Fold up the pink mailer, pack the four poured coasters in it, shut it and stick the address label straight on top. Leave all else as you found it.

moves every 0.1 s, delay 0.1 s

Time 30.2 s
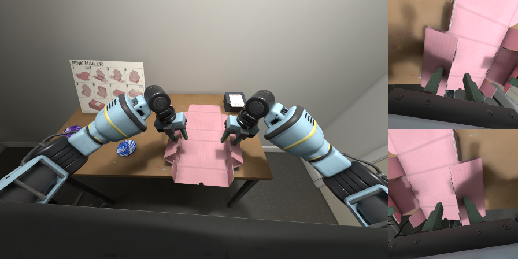C550 R539620333474597502596526494046e602589278 L482620338526597498596474495046e409584294

R550515497499500492500 L450514503500500508500
R545518498499500492500 L455517504501500509500
R535499498499500491500 L464499503500500509500
R522474499500500491540e509480505 L476476499501500508483
R495466501500500494540e500472518 L491473485505500506500
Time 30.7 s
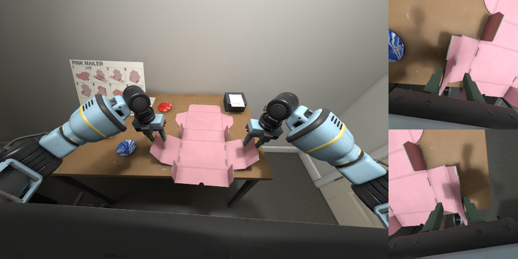C550 R562622331489599501599511494048e614586271 L459621339511599499599489494043e396580289

R470473502499500496536e489472526 L504483469508500503500
R454487502e476485528 L513494463509500502500
R449498503500500498500e467496526 L519501464509500501500
R448507503500500498500e465496525 L523508466509499501500
R449509504500500498500e464496522 L525510467509499501500
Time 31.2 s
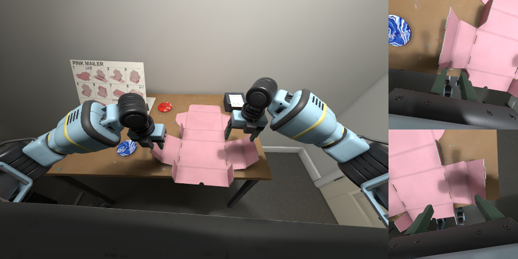C550 R543613333496600500600504494092e605576283 L464616323505599515600496494029e391580287

R456521502e466505514 L525511467509500501500
R466534502500500499500 L524513468509500501500
R479545501500500498500 L521520471509500501500
R488547500 L516525476509500501500
R495530500 L509517486
